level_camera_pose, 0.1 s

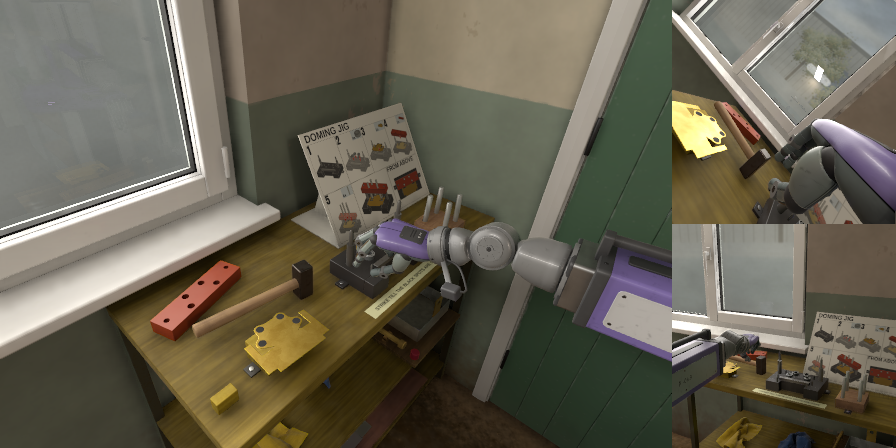R 72 464 573, -43 85 32, -79 -52 32, 23, tips 15 29 122, 24 66 123, 6 66 123, -8 31 78, -18 32 70. Base. Camera 1367, 1 55 84, 100 -3 0
R518616393457585532421448532023t500500500i500500500m500500500r500500500l500500500 B500500500

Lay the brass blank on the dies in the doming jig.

R510622387446574540431434530023i500500499l501500500
